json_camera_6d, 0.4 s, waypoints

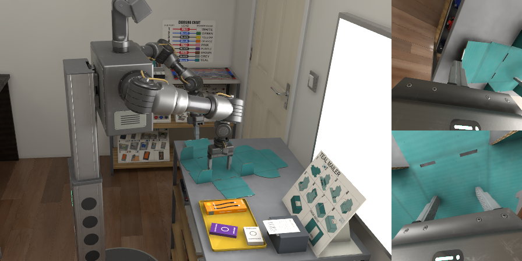R 110 177 2001, -5 90 42, -93 12 -36, 86. L 6 37 2250, 5 98 19, 38 15 -91, 0. Base. Camera 1821, 5 -90 -43
{"right": {"position": [0.110, 0.177, 2.001], "rotation": [0.374, 0.410, -0.832, -0.926, 0.117, -0.358], "gripper": 0.086}, "left": {"position": [0.006, 0.037, 2.250], "rotation": [0.925, -0.118, 0.361, 0.377, 0.154, -0.914], "gripper": 0.000}, "base": [0.000, 0.000, 0.000]}

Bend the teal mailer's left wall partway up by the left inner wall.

{"right": {"position": [0.108, 0.190, 2.007], "rotation": [0.374, 0.413, -0.831, -0.926, 0.118, -0.359], "gripper": 0.086}, "left": {"position": [0.012, 0.030, 2.238], "rotation": [0.925, -0.124, 0.360, 0.330, -0.210, -0.920], "gripper": 0.000}, "base": [0.000, 0.000, 0.000]}
